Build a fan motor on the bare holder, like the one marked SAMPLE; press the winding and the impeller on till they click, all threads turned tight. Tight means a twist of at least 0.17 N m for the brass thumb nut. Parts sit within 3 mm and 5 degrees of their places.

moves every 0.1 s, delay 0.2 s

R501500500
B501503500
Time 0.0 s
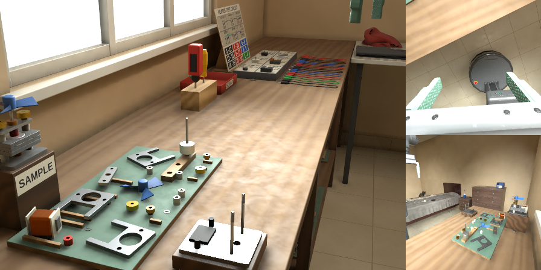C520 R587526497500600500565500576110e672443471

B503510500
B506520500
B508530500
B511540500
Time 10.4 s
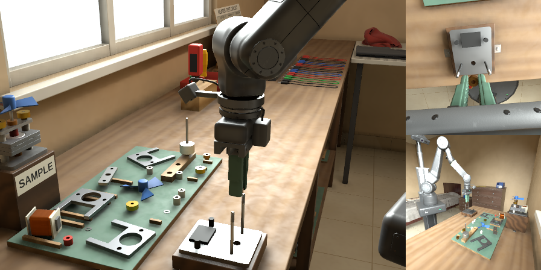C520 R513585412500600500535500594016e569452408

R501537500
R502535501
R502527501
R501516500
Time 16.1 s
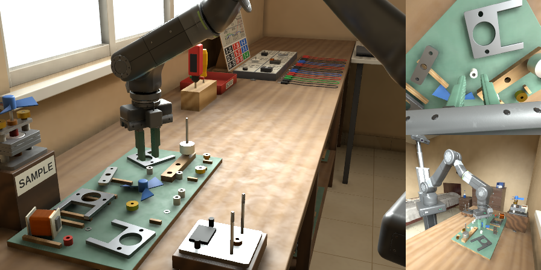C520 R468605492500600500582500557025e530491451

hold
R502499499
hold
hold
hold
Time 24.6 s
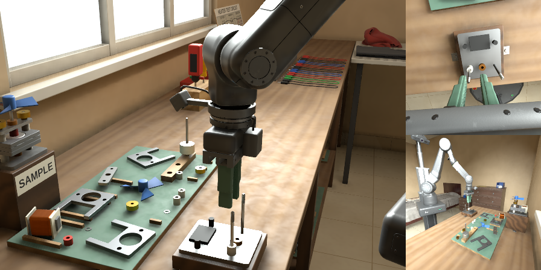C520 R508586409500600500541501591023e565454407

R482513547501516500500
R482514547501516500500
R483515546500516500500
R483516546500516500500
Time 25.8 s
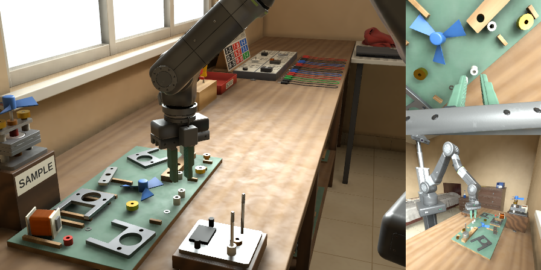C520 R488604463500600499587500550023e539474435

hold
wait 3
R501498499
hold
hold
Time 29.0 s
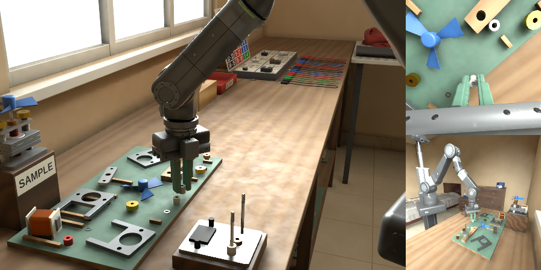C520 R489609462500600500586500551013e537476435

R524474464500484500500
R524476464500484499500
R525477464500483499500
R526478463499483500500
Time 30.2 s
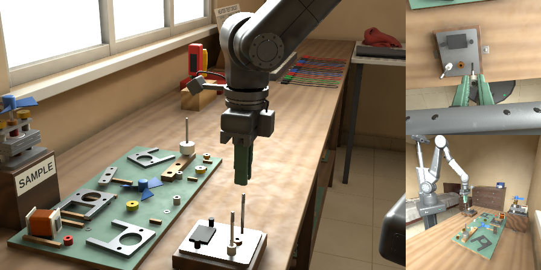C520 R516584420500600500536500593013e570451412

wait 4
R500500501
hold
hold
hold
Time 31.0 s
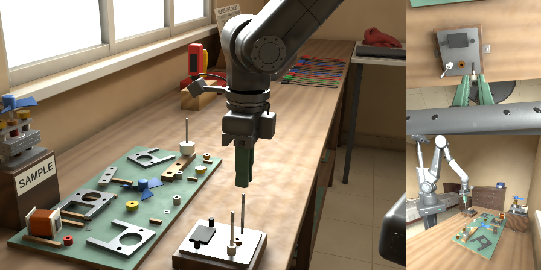C520 R516585419500600500535500594013e570451412

R501504500
R502507500
R501506500
R501504501
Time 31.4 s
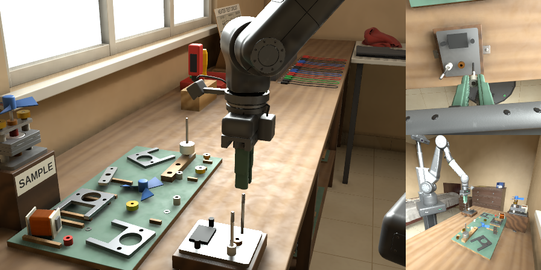C520 R516586419500600500535500594013e569452412

R501505501
R501507501
R501505500
hold
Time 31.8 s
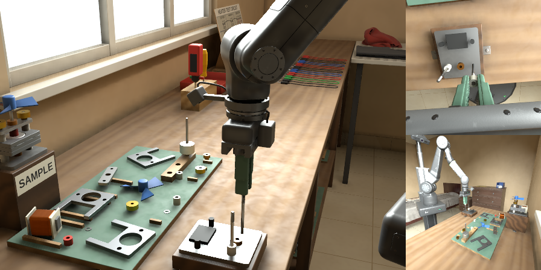C520 R516589420500600500535500594013e567453411

hold
hold
R501510501
R501521501
R500526500
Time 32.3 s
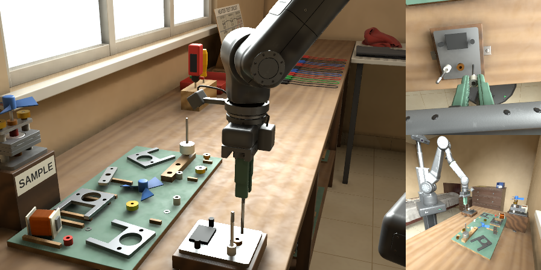C520 R516590419500600500535500594013e566453411

R500526500
R501526500
R501524501
R501516501
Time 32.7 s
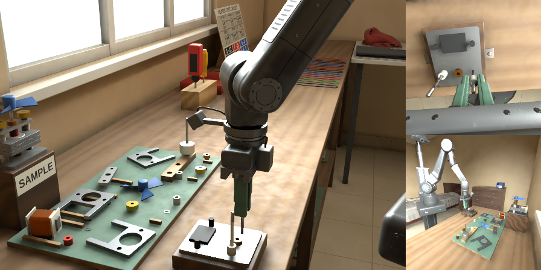C520 R516600419500600500535500594013e557459409

R501508500500500500510
R502502500500500500509
hold
hold
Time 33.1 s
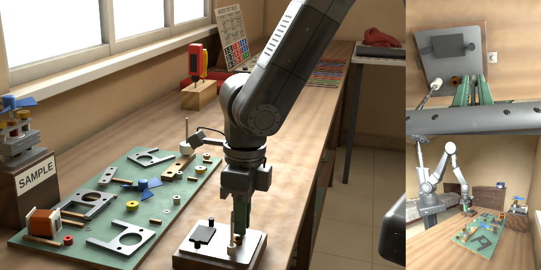C520 R516608419500600500535500593013e550464408

hold
hold
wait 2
R501488501
R501474501
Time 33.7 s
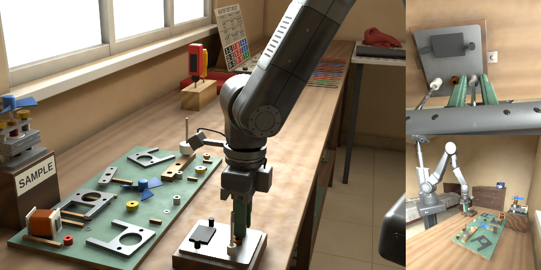C520 R516608419500600500535500594022e550464408

R501460500
R498453500
R487460501500501500500
R474475501500502500540
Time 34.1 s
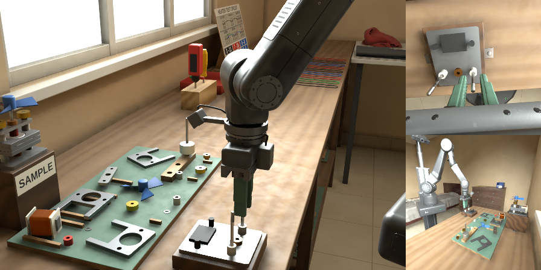C520 R516595419500600500535500594022e559458410

R461494502500503500540
R454509502500504500540
R451517502500504500540
R451519502500504500540
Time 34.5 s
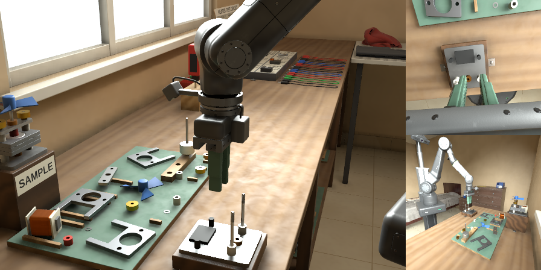C520 R503587420500600500539500592028e562455411

R453520503500504500533
R454521502500504501500
R455523502500503501500
R458524502500503501500
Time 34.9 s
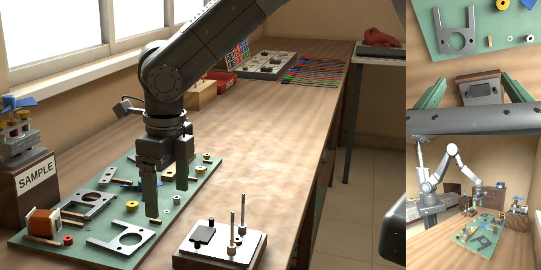C520 R481596421501600500544500590094e545467411

R470520501500503501500
R484514501
R494506500
R499501500
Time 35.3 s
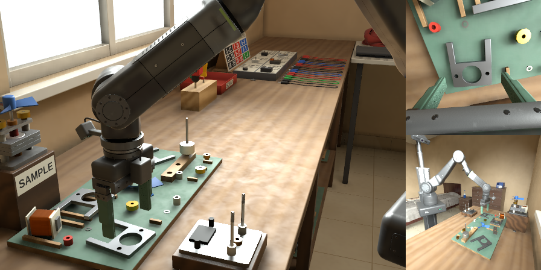C520 R465606422501600500548500588094e531481411

hold
hold
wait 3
R502498500
hold
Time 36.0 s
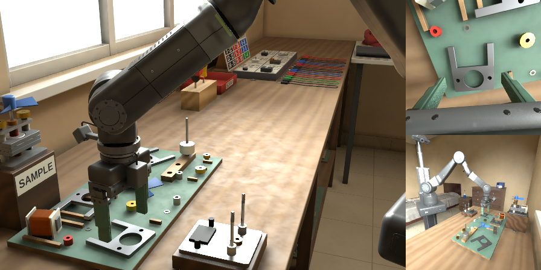C520 R464607422500600500548500588094e530483411

hold
hold
R501511500
R501521500
R500519500
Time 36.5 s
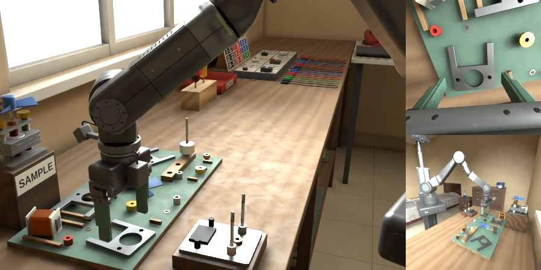C520 R465607422500600500548500588094e530483411

R500510500
R502504500
hold
hold
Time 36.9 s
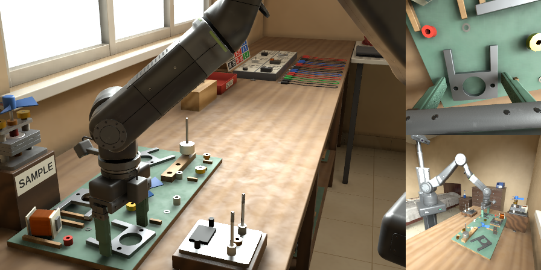C520 R464614422500600500548500588094e527487411

R501499500500500500460
R501499500500500500460
R501499500500500500460
R501498500500500500460
R501499500500500500490
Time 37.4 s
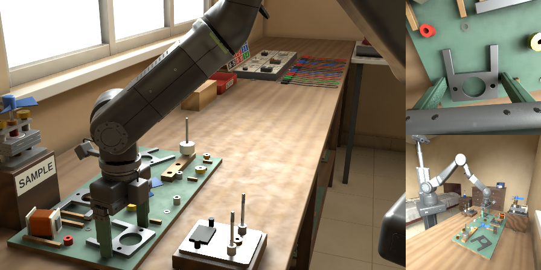C520 R464614422500600500548500588092e526487411

R501499500500500501490
R501499500500500501490
R501499500500500500500
hold
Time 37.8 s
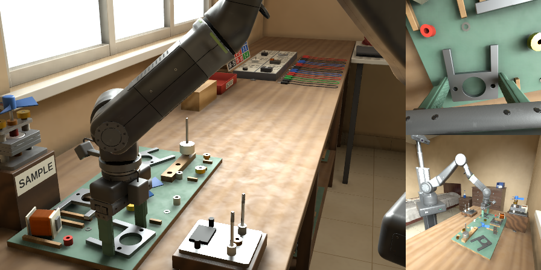C520 R464614422500600500548500588082e526487411

hold
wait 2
R503487500
R506476499
R516466497500498500500
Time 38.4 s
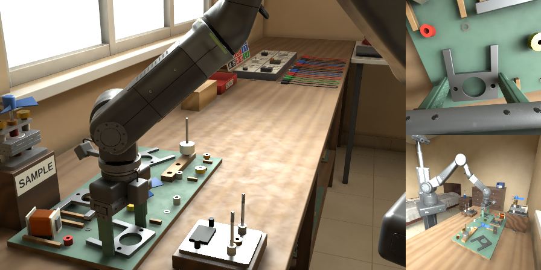C520 R465614422500600500548500588082e526488411

R527463496500497500500
R534464494500497500500
R538468493500497500500
R541472493500497500500
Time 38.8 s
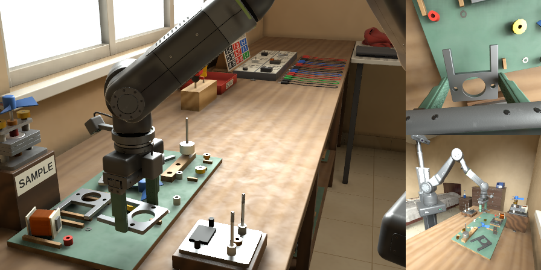C520 R472600420500600500546500589082e535477411

R543475493500496500500
R544477492500496499500
R545480492500496499500
R546484492500496500500
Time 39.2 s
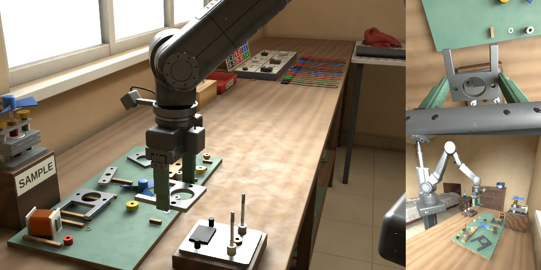C520 R490589417499600500541500591082e551463410

R544490492500496500500
R531500495
R515507498
R505506500
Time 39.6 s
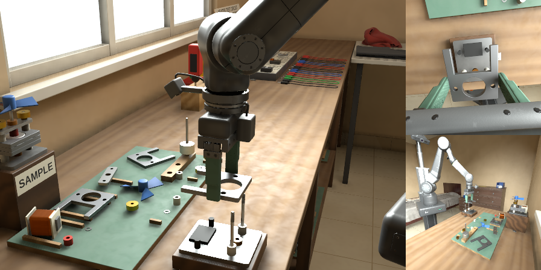C520 R509584413499600500536500593082e566454409

hold
hold
R501503500500499500500
R501507500
R501506500
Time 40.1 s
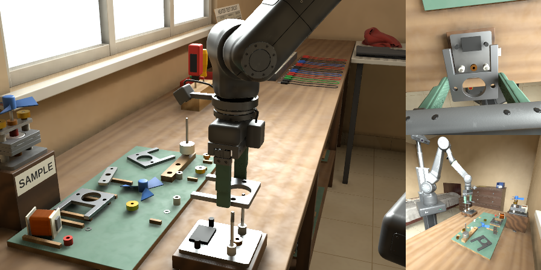C520 R511586413500600500536500593082e567453408

R501503501
R501504501
R501506500
R501504500
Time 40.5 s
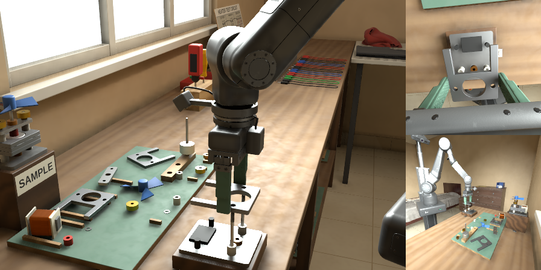C520 R511589413500600500535500594082e564455408

hold
hold
hold
R501511500
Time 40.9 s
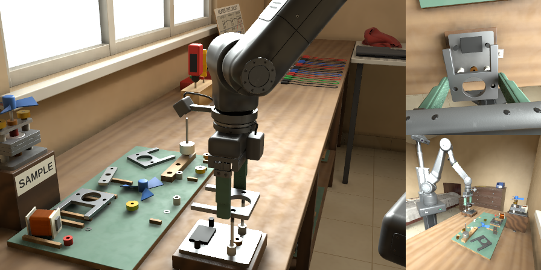C520 R511591413500600500535500594082e563456407

R501524500
R501530500
R501527501
R501518501
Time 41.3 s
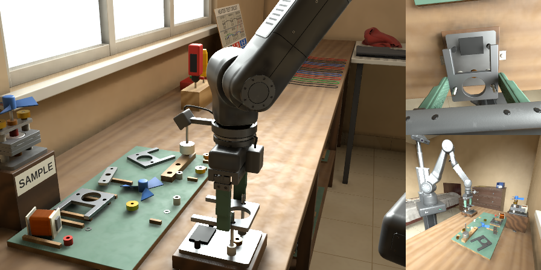C520 R511598413500600500535500594082e558458406

R501509501499500501510
R501502500499500501507
R501499500500500500500
R501500500
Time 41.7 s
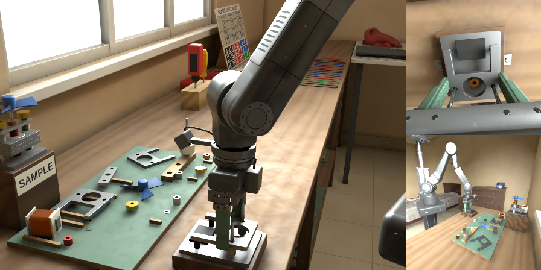C520 R511605413499600500535501594082e551463405

hold
hold
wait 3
R500487503
R498475507500501500500
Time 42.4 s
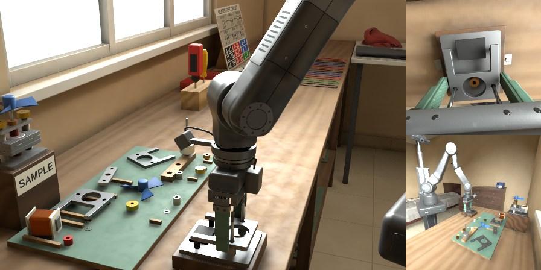C520 R511605413500600500535500594089e551463405

R490473522500503500500
R482479536500506500478
R478486545500507500500
R477492548500507500500
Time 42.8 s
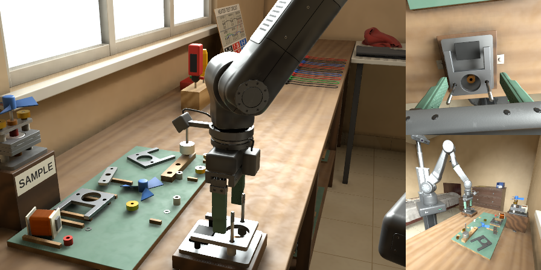C520 R509597417500600500537500593089e556459409

R476497549500507500500
R476500549501507500500
R476502548501506500500
R477503548501506500500
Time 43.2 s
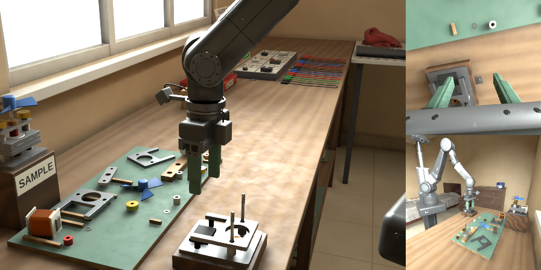C520 R499593437500600499547501589067e552461420

R477504548500507501500
R477505548500507501500
R477505548501507500500
R477506547501507500500
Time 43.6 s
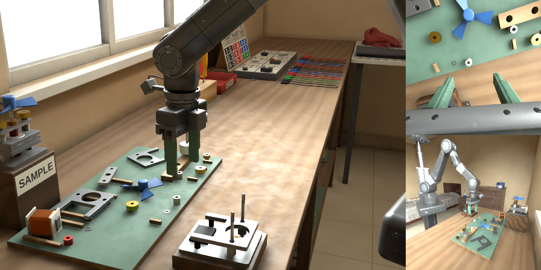C520 R488595459500600499555501583067e545468432

R477507547500507501500
R477508547500507501500
R477509547501507500500
R477510547501507500500
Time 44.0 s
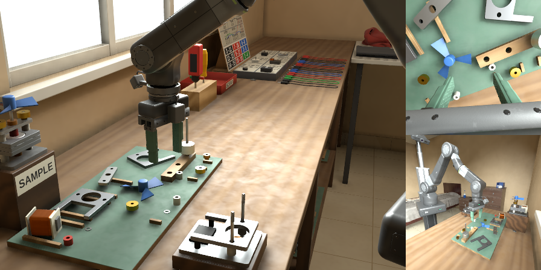C520 R478598480500600499564500577067e537478444

R477512547500507501500
R479512544500506501500
R485511532501504500500
R491509519501503500500
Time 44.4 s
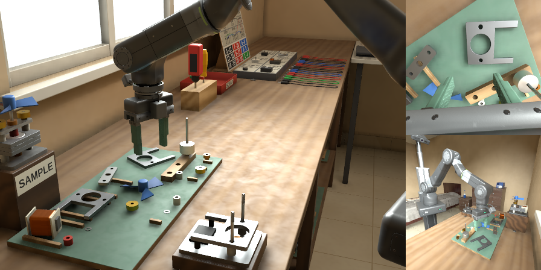C520 R467603500500600499572500570067e530493455

R496504508
hold
hold
hold
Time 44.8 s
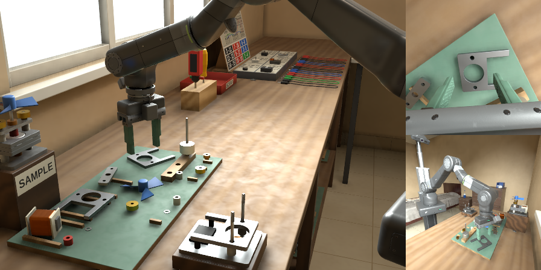C520 R462607510501600500575500566067e527503461

R501511500
R501521500
R501520500
R501510500
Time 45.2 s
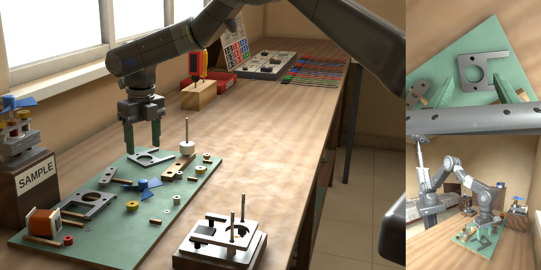C520 R462608510500600500575500566067e526504461

R502504500
hold
hold
R501499500500499501460
